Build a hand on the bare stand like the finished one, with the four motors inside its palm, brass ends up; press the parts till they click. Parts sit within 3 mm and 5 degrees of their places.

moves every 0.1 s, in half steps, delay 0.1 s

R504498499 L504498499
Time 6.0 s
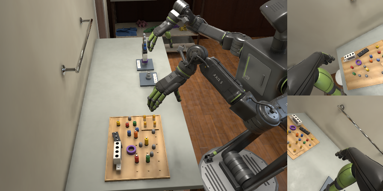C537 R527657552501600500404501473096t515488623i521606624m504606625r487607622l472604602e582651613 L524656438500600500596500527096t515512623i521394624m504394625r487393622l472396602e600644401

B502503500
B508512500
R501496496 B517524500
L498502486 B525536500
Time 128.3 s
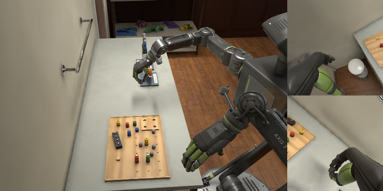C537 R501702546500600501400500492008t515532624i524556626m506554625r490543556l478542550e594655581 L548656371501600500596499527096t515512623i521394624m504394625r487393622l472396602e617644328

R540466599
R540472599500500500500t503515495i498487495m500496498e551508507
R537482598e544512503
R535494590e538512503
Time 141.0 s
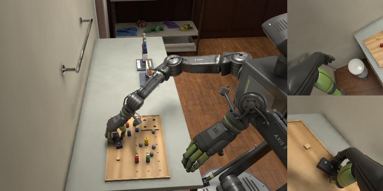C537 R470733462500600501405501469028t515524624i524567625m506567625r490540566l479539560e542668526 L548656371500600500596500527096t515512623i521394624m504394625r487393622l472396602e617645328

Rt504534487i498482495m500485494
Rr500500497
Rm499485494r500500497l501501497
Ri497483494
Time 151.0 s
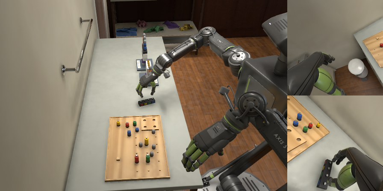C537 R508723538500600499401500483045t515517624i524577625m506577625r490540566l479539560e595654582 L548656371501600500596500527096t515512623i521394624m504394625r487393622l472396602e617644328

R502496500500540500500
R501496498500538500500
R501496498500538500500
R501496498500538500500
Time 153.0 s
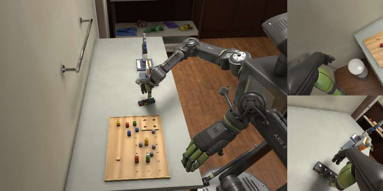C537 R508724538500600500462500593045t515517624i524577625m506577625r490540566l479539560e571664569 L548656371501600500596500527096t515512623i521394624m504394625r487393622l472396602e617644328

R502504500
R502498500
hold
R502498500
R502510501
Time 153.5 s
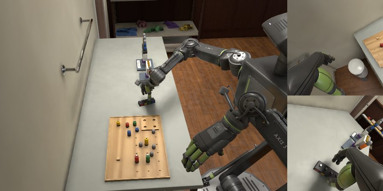C537 R508726538500600500464500593045t515517624i524577625m506577625r490540566l479539560e570665569 L548656371500600500596500527096t515512623i521394624m504394625r487393622l472396602e617644328

R503522503
R503528503
R502530500
R502526500
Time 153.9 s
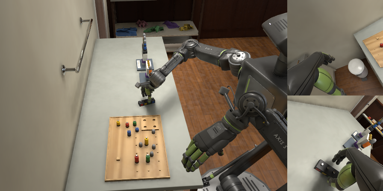C537 R508731538500600500464500593045t515517624i524577625m506577625r490540566l479539560e570666568 L548656371500600500596500527096t515512623i521394624m504394625r487393622l472396602e617644328

R500520500
R502512500
R502506500
hold
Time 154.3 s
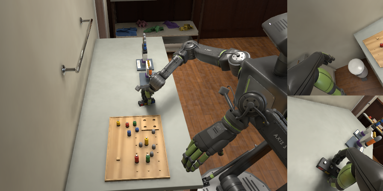C537 R508735538500600500464500593045t515517624i524577625m506577625r490540566l479539560e570668568 L548656371501600500596499527096t515512623i521394624m504394625r487393622l472396602e617644328

hold
Rt500505500i500495500m500496500
hold
Ri500495500
Rt500504500i500495500m500496500
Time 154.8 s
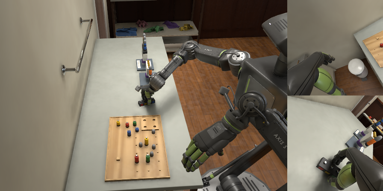C537 R508735539500600500464500593039t515520624i524573625m506574625r490540566l479539560e570668568 L548656371501600500596500527096t515512623i521394624m504394625r487393622l472396602e617644328

Rt500503500i500495500m500496500
Rt500503500i500495500
Rt500504500i500495500m500496500
Ri500495500m500496501
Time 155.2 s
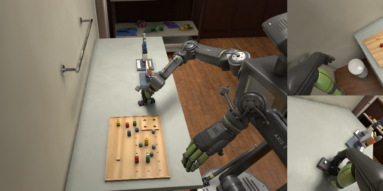C537 R508735538500600500464500593030t515523624i524567625m506570625r490540566l479539560e570668568 L548656371501600500596500527096t515512623i521394624m504394625r487393622l472396602e617644328

Rt500499500i499500500
Rm500496501
Rm500494500
Rt500502500i500498500m500499500
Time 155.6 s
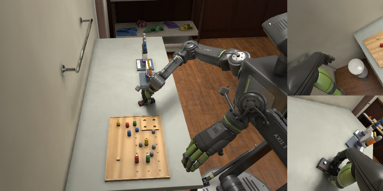C537 R508735539500600500464500593029t515523624i524567626m506566626r490540566l479539560e570668568 L548656371501600500596500527096t515512623i521394624m504394625r487393622l472396602e617644328

Rt501515497i500492498m500495497r500500499l500500499
Rt502528492i499487496m499490495r500500497l500500497
Rt503535487i498484494m499485492l501500497
Rr500500497
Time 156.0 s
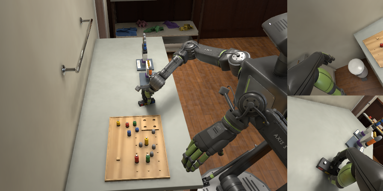C537 R508735539500600500464500593025t515525624i524565625m506565625r490540565l479539559e570668568 L548656371501600500596500527096t515512623i521394624m504394625r487393622l472396602e617644328

Ri498483494m499484492r500500497l501501497
Rm499484493
Rr500500497
R502494500t504533487m500484493r500500497l500500498
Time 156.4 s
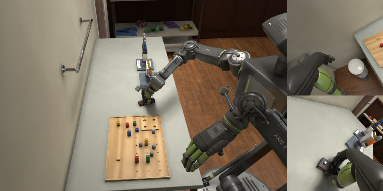C537 R508735539500600500464500593024t515525624i524564625m505564625r491540561l479540555e570668568 L548656371501600500596500527096t515512623i521394624m504394625r487393622l472396602e617644328

R502480500
R502462501500498500500i497483494r499501497l500500498
R502438508500494500500
R503418518500488500500
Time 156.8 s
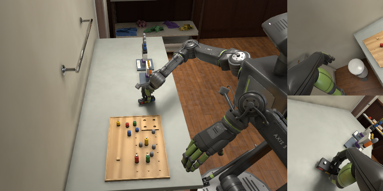C537 R508730539500600500462500593024t515526624i524564625m506564625r490540558l479540552e571667568 L548656371501600500596499527096t515512623i521394624m504394625r487393622l472396602e617644328

R506404531500480500500r500501499l500501499
R506402546500472500500
R506414554500468500500
R505426561502464500500r500502499l500501499
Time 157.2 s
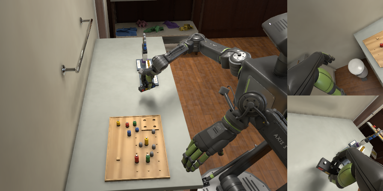C537 R509711547500600500448500585024t515526624i524564625m506564625r490541557l479541551e579660575 L548656371501600500596500527096t515512623i521394624m504394625r487393622l472396602e617644328

R505436561502464500500
R505444561500464500500
R507452560500462500500
R507458560502462500500
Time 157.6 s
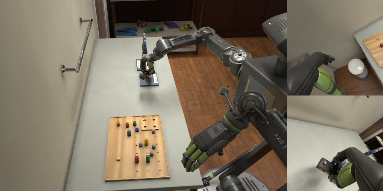C537 R509698560500600500427500568024t515526624i524564625m506564625r490543556l478542551e593654581 L548656371501600500596499527096t515512623i521394624m504394625r487393622l472396602e617644328

R505462561502464500500e551494514
R505468561500464500500
R505474559500462500500
R505476559502462501500
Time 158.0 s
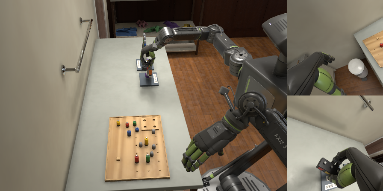C537 R510691573501600500411501546024t515526624i524564625m506564625r490543556l478542551e604652584 L548656371501600500596500527096t515512623i521394624m504394625r487393622l472396602e617645328

R505482559502464501500
R507486560500464500500
R507494560500462500500
R505504559502462501500
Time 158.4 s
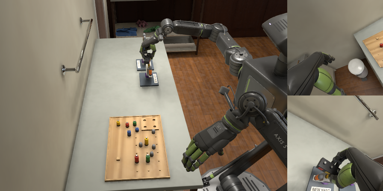C537 R511688586500600500402500520024t515526624i524564625m506564625r490543556l478542551e609651585 L548656372500600500596500527096t515512623i521394624m504394625r487393622l472396602e617645328

R504522557502464501500
R504538548502468500500
R504546530502480500500
R501544512
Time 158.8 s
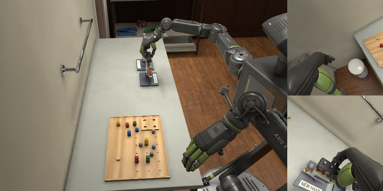C537 R511694598500600501400500496024t515526624i524564625m506564625r490543556l478542551e609652585 L548656372500600500596500527096t515512623i521394624m504394625r487393622l472396602e617645328

R502526501
hold
hold
hold
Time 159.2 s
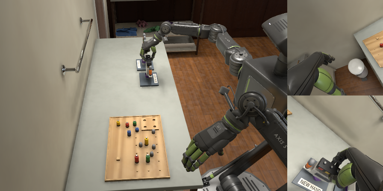C537 R511699599500600501400500494024t515526624i524564625m506564625r490543556l478542551e609652585 L548656371500600500596500527096t515512623i521394624m504394625r487393622l472396602e617645328

R501504498498498500500
R504510499
R502510500498500499500
R501506498
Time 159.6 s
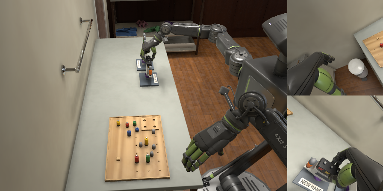C537 R512701599500600500400500493024t515526624i524564625m506564625r490543556l478542551e609652585 L548656372500600500596500527096t515512623i521394624m504394625r487393622l472396602e617645328

R501506498
R501506498t505533487i497482494m500484494
R502506500
R501506498
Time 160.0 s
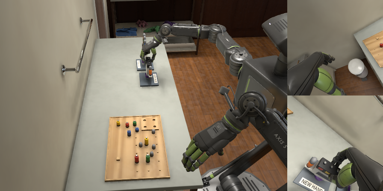C537 R512703599500600499400500494024t515526624i524565625m507565625r490543556l478542551e608652585 L548656371500600500596500527096t515512623i521394624m504394625r487393622l472396602e617645328

R501504498
hold
hold
hold
hold
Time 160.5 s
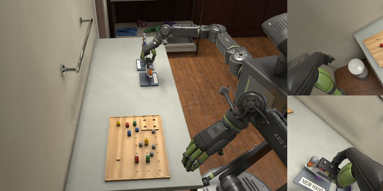C537 R512704599501600500400501494024t515526624i524565625m508565626r490543556l478542551e608652585 L548656372500600500596500527096t515512623i521394624m504394625r487393622l472396602e617645328

R502504500
R502512500499502502500
R504516501
R505524503
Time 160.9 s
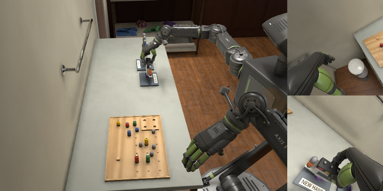C537 R512705599499600499400499495024t515526624i524564625m508565626r490543556l478542551e609652585 L548656371500600500596500527096t515512623i521394624m504394625r487393622l472396602e617645328

R505532505
R505536505t503533487i497483494m498484492
R505536505
R505532505
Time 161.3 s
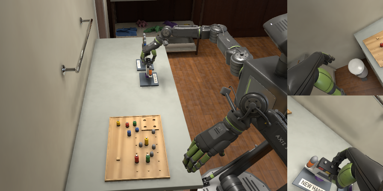C537 R511705599497600498400497495023t515526624i523564625m507564625r490543556l478542551e609652585 L549656371500600500596500527096t515512623i521394624m504394625r487393622l472396602e617645328

R505524503
R502514501
R502508501
R502502500
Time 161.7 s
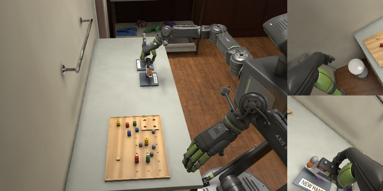C537 R511705599498600499400498495024t514525624i523564625m507564624r490543556l478542551e609652585 L548656371500600500596500527096t515512623i521394624m504394625r487393622l472396602e617645328

R504502499
hold
hold
R502496500
R501492498
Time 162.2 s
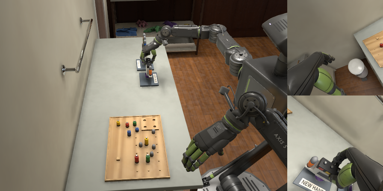C537 R511705599499600499400499495024t514525624i523564625m507564624r490543556l478542551e609652585 L548656371500600500596500527096t515512623i521394624m504394625r487393622l472396602e617645328

R501492498
hold
hold
Rt502518495i499492497m499492497
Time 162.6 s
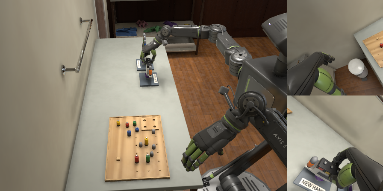C537 R511705599500600499400499495024t514525624i523564625m507564624r490543556l478542551e609652585 L548656372501600500596500527096t515512623i521394624m504394625r487393622l472396602e617645328

Rt500499500i500499500m500499500
Rt500498500i500502500m500502500
Rt500496500i500504500m500504500
Rt500492500i500511500m500511500r500499502l500499501
Rt501492500i500511500m500511500r500497503l501498505
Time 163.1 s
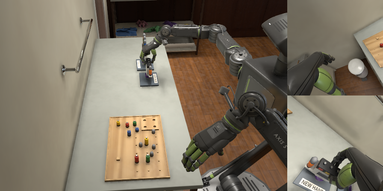C537 R511704598499600499400499495031t514522624i523567625m507568625r490543556l478542551e609652585 L548656371500600500596500527096t515512623i521394624m504394625r487393622l472396602e617645328

R502498500t501496500i500507500m500507500r500499505l500499504
Rr500499503l501498504
Rt500501500m499500500r499501505l500499504
Rt500501500r500499505l501499504
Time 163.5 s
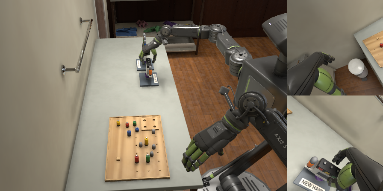C537 R511704599499600499400499495045t515516624i523576625m507577625r490541560l478539555e609652585 L548656372500600500596500527096t515512623i521394624m504394625r487393622l472396602e617645328

Ri501500500r500499505
hold
Rl500500501
R501490498
R501476498e500508502
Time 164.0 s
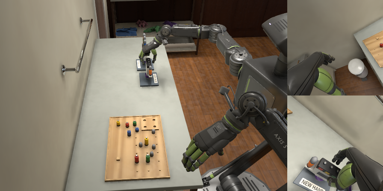C537 R512704599500600499400499495044t515517624i524576625m506577625r490540566l479539559e609652585 L548656371500600500596500527096t515512623i521394624m504394625r487393622l472396602e617645328

R500460484500498500500
R498450459
R495454433500496500500t500505500i500495500m500496500
R493462409500494500500
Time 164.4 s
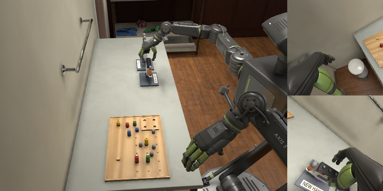C537 R511697595499600499400499494044t515517624i524576625m506577625r490540566l479539559e609653585 L548656372500600500596500527096t515512623i521394624m504394625r487393622l472396602e617644328

R490474395502494500500i500495500m500496500
R489484391502494500500t500504500i500497500m500496500
R491492391500492500500t501507499i499496499m500497499r500500499l500500499
R490496389498492500500t500502500i500499500m500498500r499500500l501500500
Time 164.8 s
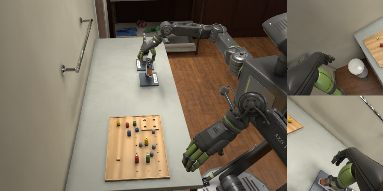C537 R509692574500600500401500490034t515522624i524571625m506572625r490540566l479539559e608652585 L548656371500600500596500527096t515512623i521394624m504394625r487393622l472396602e617644328

R490498389500494500500t501509498i499495499m500496499r500500499l500500499
R490500389500494500500t500498501i500501501m500501501r500500501l500500501
R490502389500492500500m500500501
R490504389500492500500t499495501
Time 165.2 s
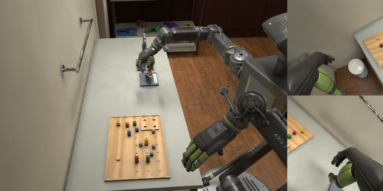C537 R507692551500600500401500485024t516529623i523567625m506568624r490540566l478539559e601652583 L548656372500600500596500527096t515512623i521394624m504394625r487393622l472396602e617644328

R490506389500492500500i500501500
R491508391500494500500
R491508391500494500500
R491510391500492500500e428510467
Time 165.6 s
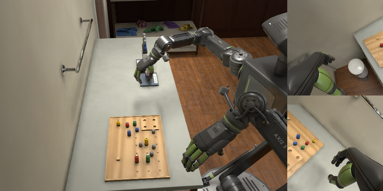C537 R505694527500600500402500479031t515524624i523569626m506570626r490540567l478539560e588655579 L548656371500600500596500527096t515512623i521394624m504394625r487393622l472396602e617644328

R491512391500492500500e426508461
R491512391500494500500e427506457
R491514391500494500500e424512445
R491512393500494500500e427516440
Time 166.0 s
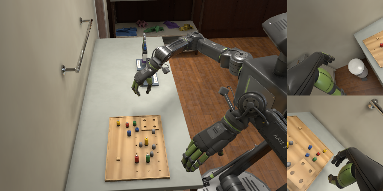C537 R502697504500600500403500474031t515524624i523570626m506570626r490540567l478539560e572657571 L548656371501600500596499527096t515512623i521394624m504394625r487393622l472396602e617644328

R493516392500492500500e433516439
R491518393500492500500e435514432
R491518393500494500500e437514423
R491518393500494502500e442512420
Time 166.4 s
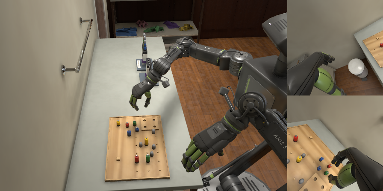C537 R500700480501600501405501469031t515524624i523570626m506570626r490540567l478539560e557660557 L548656371501600500596500527096t515512623i521394624m504394625r487393622l472396602e617644328

R492520395500492502500e451514420
R492522395500492500500e455514414
R492526395498494500500e461514411
R490530397499494502500
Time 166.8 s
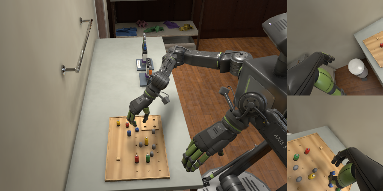C537 R498705457501600501407501464031t515524624i523570626m506570626r490540567l478539560e546663539 L548656371500600500596500527096t515512623i521394624m504394625r487393622l472396602e617644328

R491532401500494502500
R493536407500494500500
R494540429
R496540460
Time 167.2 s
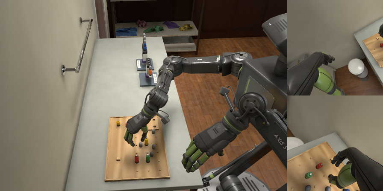C537 R496713436501600501408501460031t515524624i523570626m506570626r490540567l478539560e540667519 L548656371500600500596500527096t515512623i521394624m504394625r487393622l472396602e617644328

R500530485499498502500
R501512498
hold
hold
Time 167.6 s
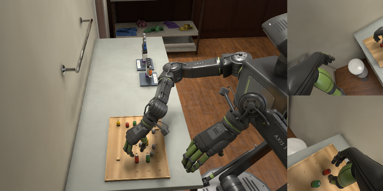C537 R496719430500600501409500459031t515524624i523570626m506570626r490540567l478539560e540670514 L548656371500600500596500527096t515512623i521394624m504394625r487393622l472396602e617644328

hold
hold
R501498504
R501498506
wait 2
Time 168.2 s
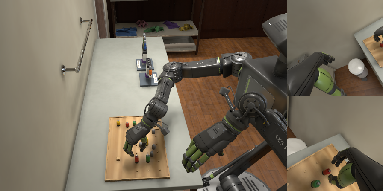C537 R496719430500600501409500459031t515524624i523570626m506570626r490540567l478539560e540670514 L548656371500600500596500527096t515512623i521394624m504394625r487393622l472396602e617644328

hold
R500510502
R498520500
R498528500e501506496
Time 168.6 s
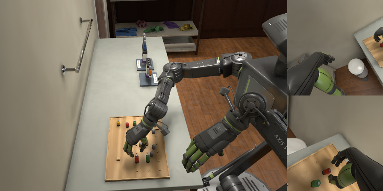C537 R495721430500600501409500459031t515524624i523570626m506570626r490540567l478539560e540671514 L548656371500600500596500527096t515512623i521394624m504394625r487393622l472396602e617644328

R500530502
R501526504
R502520501
R502512501
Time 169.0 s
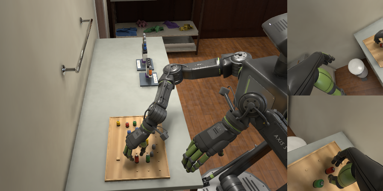C537 R495727430500600501409500459031t515524624i523570626m506570626r490540567l478539560e541673514 L548656371500600500596500527096t515512623i521394624m504394625r487393622l472396602e617644328

R502506501
hold
R500498502
Rt500505500i500495500m500495500
hold
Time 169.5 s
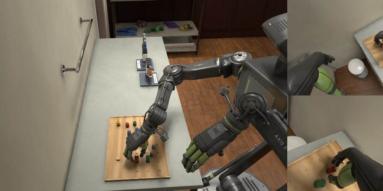C537 R495729430500600501409500459031t515524624i523570626m506570626r490540567l478539560e541674514 L548656371500600500596500527096t515512623i521394624m504394625r487393622l472396602e617644328

Rt500505500i500494500m500494500
Rt500504500i500494500m500494500
Rt500504500i500494500m500494500
Rt500504500i500494500m500494500
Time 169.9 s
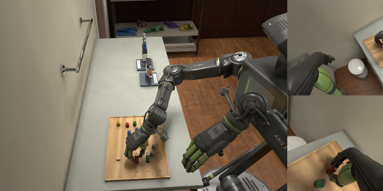C537 R495729430500600501409500459019t515529624i524563626m506563626r490540567l478539560e541674514 L548656371500600500596500527096t515512623i521394624m504394625r487393622l472396602e617644328

Rt500504500i500494500m500494500
Rt500499500i500499500m500494500
Rt500505499i500497499m500498499r500500499
Rt501514496i499494497m500496497r500500497l501501498
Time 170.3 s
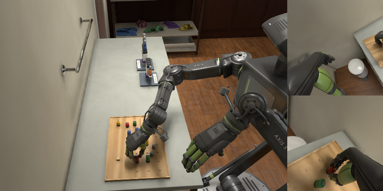C537 R495729430500600501409500459013t515530625i524558626m506557626r490540567l478539560e541674514 L548656371500600500596500527096t515512623i521394624m504394625r487393622l472396602e617644328

Rt502522493i498490496m500493495
Rt502516494i498492497m500494496r500500497l501501497
Rt502516495i498491497m500493497r500500497l501500497
Rt502515495r500500497
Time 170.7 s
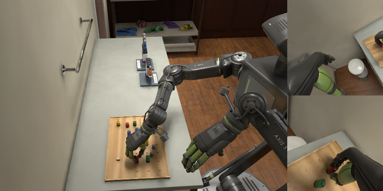C537 R495729430500600501409500459010t515533624i524558625m506557625r490540564l479540558e541674514 L548656371500600500596500527096t515512623i521394624m504394625r487393622l472396602e617644328

Rm499493497r500500497l500500498
Rr500500497l500500498
hold
R500496502r500501497l500501498
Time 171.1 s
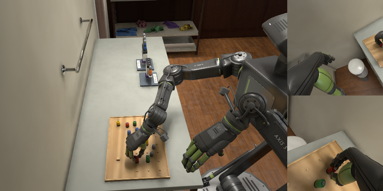C537 R495729430500600501409500459010t515532624i524558626m506557625r490540560l479540555e541674514 L548656371500600500596500527096t515512623i521394624m504394625r487393622l472396602e617644328

R501482504
R502464510
R505446528500502500500r500501499l500501498
R509438551
